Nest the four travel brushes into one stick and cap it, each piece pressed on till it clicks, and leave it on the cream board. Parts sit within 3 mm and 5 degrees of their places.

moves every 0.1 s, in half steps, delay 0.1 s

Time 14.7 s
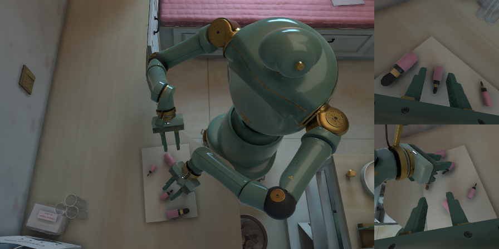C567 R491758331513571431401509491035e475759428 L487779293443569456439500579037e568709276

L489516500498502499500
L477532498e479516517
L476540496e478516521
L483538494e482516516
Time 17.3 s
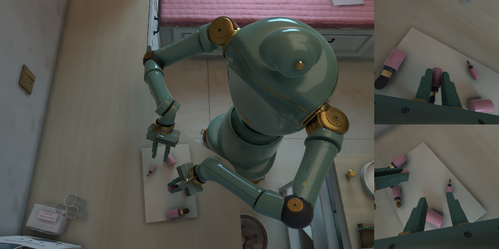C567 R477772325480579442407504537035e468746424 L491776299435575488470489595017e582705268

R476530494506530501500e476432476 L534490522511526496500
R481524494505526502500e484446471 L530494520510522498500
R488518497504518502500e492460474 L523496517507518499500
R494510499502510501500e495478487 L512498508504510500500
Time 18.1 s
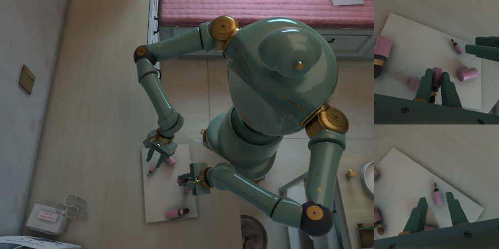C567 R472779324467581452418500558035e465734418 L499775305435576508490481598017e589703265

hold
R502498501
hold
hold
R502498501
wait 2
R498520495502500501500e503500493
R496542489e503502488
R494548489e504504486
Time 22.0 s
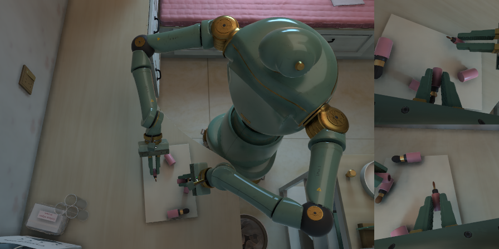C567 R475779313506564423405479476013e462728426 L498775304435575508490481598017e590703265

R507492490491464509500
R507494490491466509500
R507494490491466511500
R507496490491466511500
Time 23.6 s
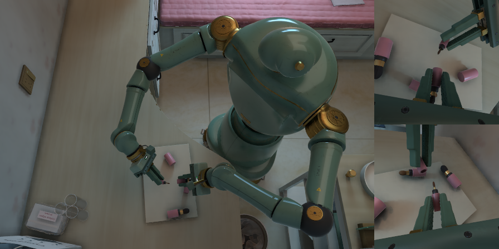C567 R482777305563556447479446419013e469734403 L498775304435576508490481598017e590703265

R512500497493468510500
R514498498494476508500
R516498498496484505500
R511500500498492504500
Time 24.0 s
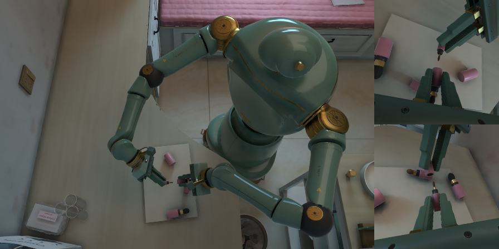C567 R485777305569557456498441419013e472733396 L498775304435575508490481598017e590703265

R504500500499496502500
hold
hold
R505498502501500498500
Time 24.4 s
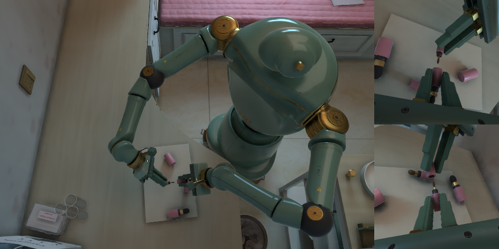C567 R485777304570558457499441419013e472732395 L498775304435575508490481598017e590703265

R511498505
R518498504
R523498504
R523496502499498497500
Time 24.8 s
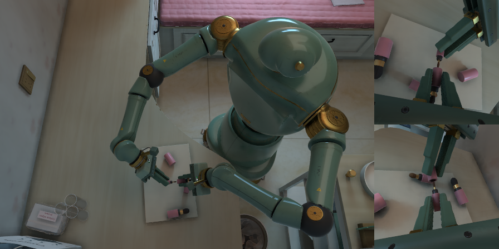C567 R488777305570557458499441419013e471733397 L498775304435575508490481598017e590703264

R519496502
R513498501500500500500
hold
hold
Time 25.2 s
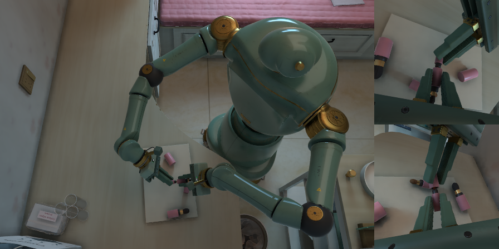C567 R491777305571557458499441419013e471733398 L498775304435575508490481598017e590703264

hold
R502498501
R508496501e499492502
R511496500e498492504
R513496501
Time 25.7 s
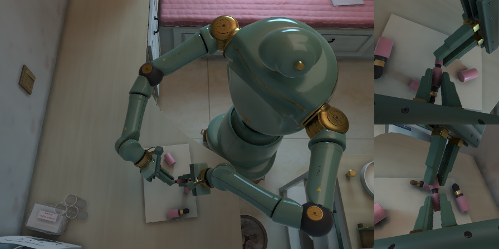C567 R492776305571557458499441419013e471732398 L498774304435575508490481598017e590703265

R513498501
R513498501
R513498501
R514496502
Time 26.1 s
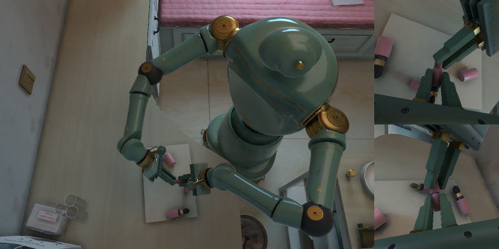C567 R494776306570557457499441419013e470733399 L499775304435576508490481598017e590703265

R517496501
R522496501
R524496500
R526496501
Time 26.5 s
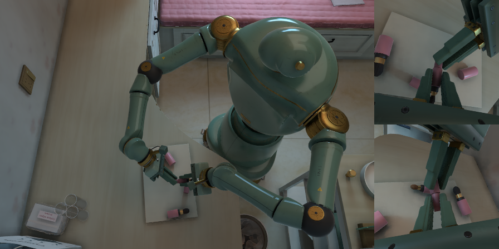C567 R495776306569558457499441419013e470732400 L500775305436576508490481598017e590703264

R529496500
R532494501
R500498500501498498500 L500498500500500500500
R499498497499496497500
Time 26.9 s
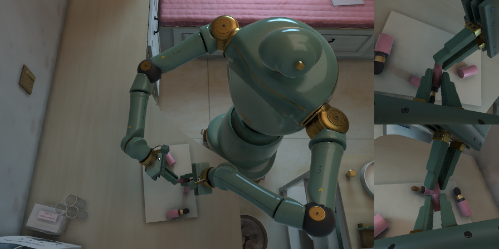C567 R496776306569558457499441419013e469732400 L501774305436576509491481598017e591702264

hold
hold
hold
hold
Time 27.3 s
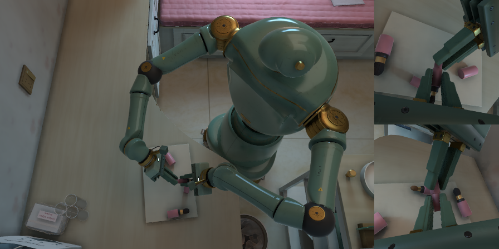C567 R495776306570558457499441419013e470733400 L500774305436576508490481598017e590703264

R498500499499498497500
R496500500
R496500500501500498500 L501500503
hold
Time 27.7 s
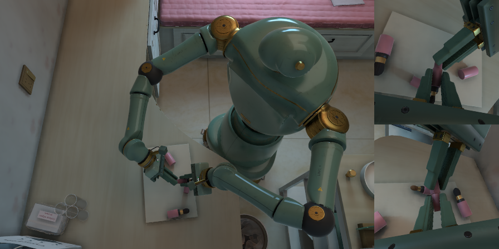C567 R495776306571557458499441419013e470733399 L500775304436577508490481598017e590703265

hold
L502498501500500500500
hold
hold
hold
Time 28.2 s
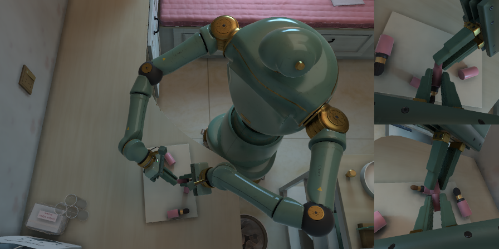C567 R495776305571557458499441419013e470733399 L500775304436577508490481598017e590702265

L502498501
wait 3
L502498501500500500512
hold
L503498503499502502500
L509492504
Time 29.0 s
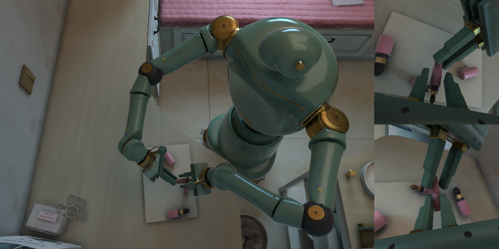C567 R495776305571557458499441419013e470733399 L500774304437577508490481598029e590702265

L517484501
L520478500500494500500
L520478500498488499500
R498486499 L514484502496480498500
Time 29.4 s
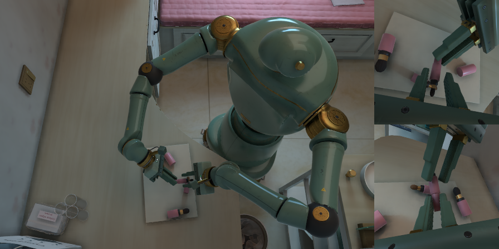C567 R495776305571557458499441419013e470733399 L503771305436577506487481597029e593701264

R492466499 L508492501496472498500
R488444497499502502500 L504500502495466498500
R487426494 L501504503495464498500e456492520
R487426490499502502500 L499504502494464499500
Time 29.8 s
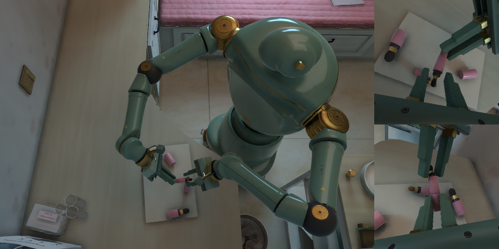C567 R493768305570557457499441419013e469727399 L505770305438578490467485593029e587700266

R488438483 L500506500494466499500
R489476480498502499500 L500508500495466498500
R490518478497502501500 L500508500493464497500
R493546481499502502500 L500508500493464497500
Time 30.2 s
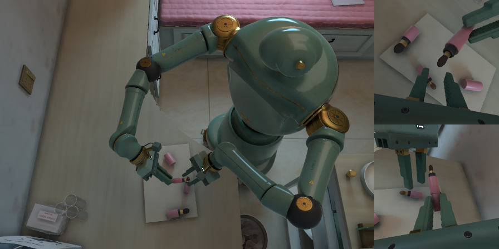C567 R490759301569557456498440420013e471724395 L504772305443577472444489582029e577699272

R495550487 L500506500495466498500
R499538493500502500500 L503506499495464498500
L503508499495464498500e452492542
R499502502 L502508501493464497500e454494543
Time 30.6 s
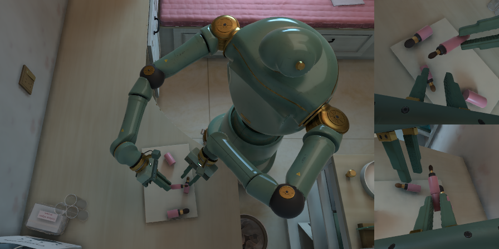C567 R489768298569557455497440420013e473728392 L504773304455577455424493565029e567698279

L501508498493466497500e460498539
L503508499495466498500e464506536
L503508499494466499512
L503508499495464498500
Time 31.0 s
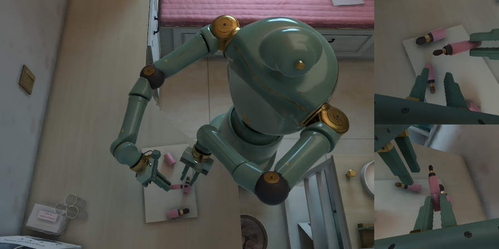C567 R489768298569557455497440420013e473728392 L505776304470575442410497543031e558699287

L503506497495466498500
L505506498495470498500
L505506498495474498500
L503504499496482498500
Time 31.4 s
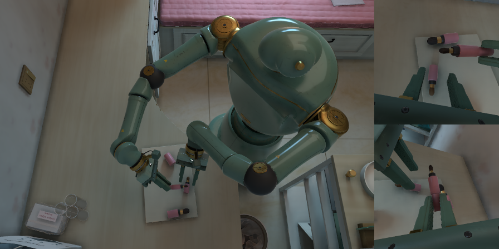C567 R489768298569557455497440420013e473728392 L505777303487573433402500520041e553701294

hold
hold
L501502498
L500520491
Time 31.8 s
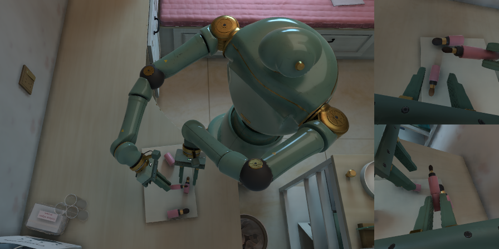C567 R489768298569557455497440420013e473728392 L505778303491572432401501515041e552702294

L498538484502502501500
L497544481
L498540484
L500526491
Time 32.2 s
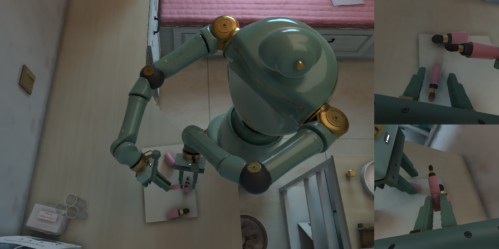C567 R489768298569557455497440420013e473728392 L505786300490573432401501515041e553708293

L500514496
hold
hold
L500498500500500500460
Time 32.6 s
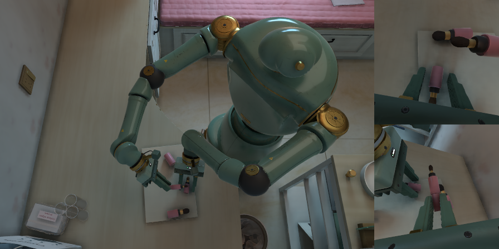C567 R489768298569557455497440420013e473728392 L505789299490573432401501516041e553709292

hold
hold
hold
hold
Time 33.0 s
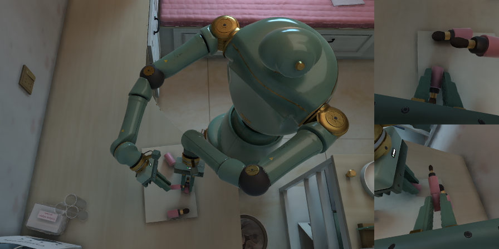C567 R489768298569557455497440420013e473728392 L505789299490573432401501516020e553709292

hold
L503488503499502502500
R499500502499502502500 L502478505501506503500
R489500510 L501476507504514502500
R474504523498504504500 L499476508504524500500
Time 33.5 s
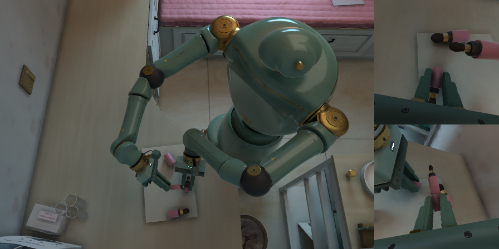C567 R488768299568558454497440420013e472728393 L505785299485574434402499521020e554707291

R467508540498508504500 L497478507504532502500
R466510555498510505500 L498482510505536502500
R472510562496508505500 L498484510505538502500
R480508563497508503500 L498482510505538502500
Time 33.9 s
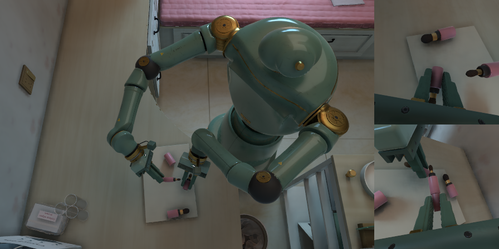C567 R481771309562559449494438422013e466730407 L504781301468575442411497545020e560703285

R489508554499506502500 L499482513507538503500
R497506540499504502500 L501482513507536503500
R502504521 L501484513505538502500
L501486513505538502500
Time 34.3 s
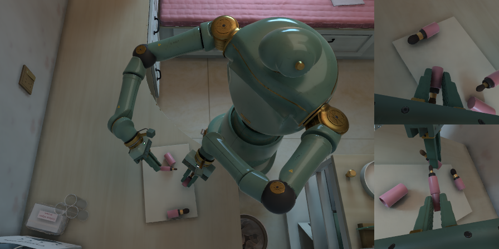C567 R479772318560559446492437423013e464731418 L504778304453577457427493568020e568701277

R500498500 L502486514505538502500
L502484516507538503500
L502484516507538503500e543496473
L503486517507536503500
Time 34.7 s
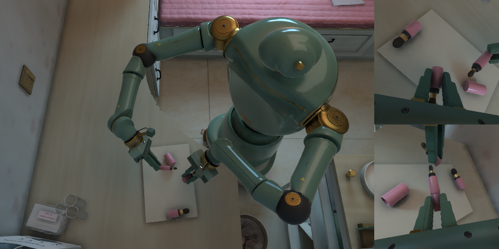C567 R479772318560559446493437423013e464731417 L504775307442577476449488585020e577701271

L504486520505538502500
L503486519506538501500
L502484521507538503500
L499486522507538503500
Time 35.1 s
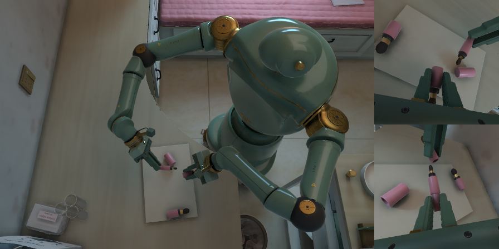C567 R479772318560559446493437423013e464731417 L504772311436577497475483595020e586701267

L497490521505536502500e521492492
L494490519505534502500e512484499
L492494514504528500500e504486502
L489496510504520500500
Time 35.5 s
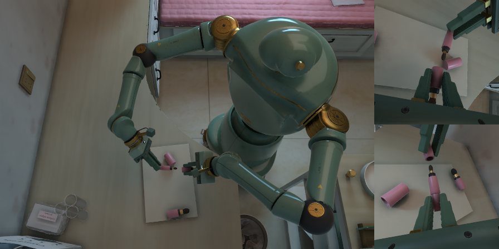C567 R479772318560559446493437423013e464731417 L503770315437576515499479598020e588699266

hold
hold
L502498501499500502500
hold
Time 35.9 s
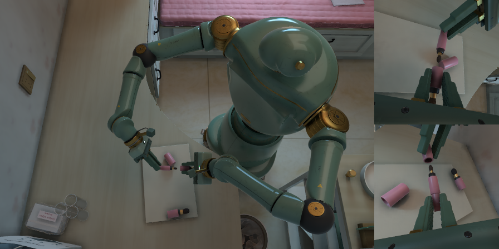C567 R479772318560559446493437423013e464731417 L502770316437576519503478598020e588699266

hold
L494498499500502500500
L487498499
L480500500500502500500
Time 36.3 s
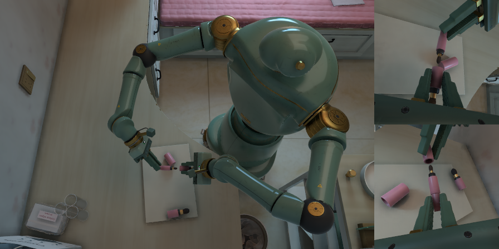C567 R479772318560559446493437423013e464731417 L500770316437575519504478598020e587698266

L475500502
L477500503
L479500502
hold
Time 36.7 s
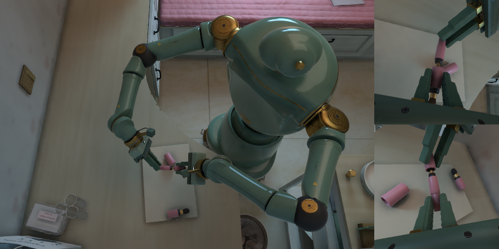C567 R479772318560559446493437423013e464731417 L495770316437576520504478598020e583699268

L497498501
hold
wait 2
L497500501
L493500501
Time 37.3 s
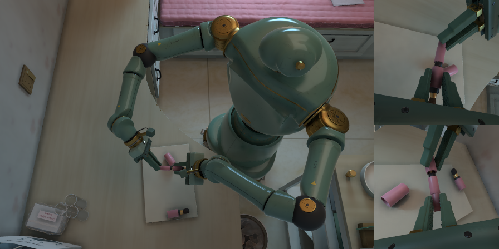C567 R479772318560559446493437423013e464731417 L494770316437575520504478598020e583699268

L488500501
L488498501
L490498502
L490500502
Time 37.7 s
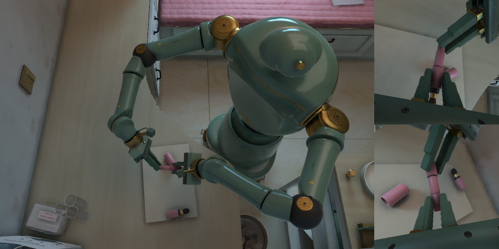C567 R479772318560559446493437423013e464731417 L492771316438576520504478598020e581699269

L488500501e488496508
L486500502
L484498502
L484498502
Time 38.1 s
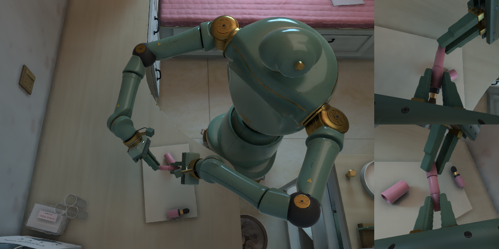C567 R477772318558560446493437423013e464730418 L490771316438576520504478598020e579698270

L481498503
L479498502
R502498501500500500500 L502498501500500500500
L504498500499500502500
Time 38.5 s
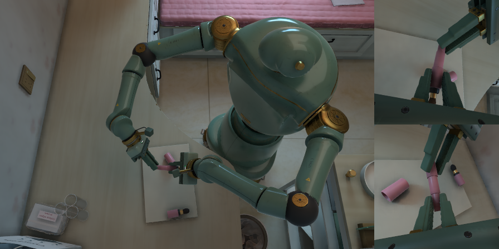C567 R477772318558560445492437423013e464730418 L490771316438576520505478598020e579698271

hold
hold
hold
hold
hold
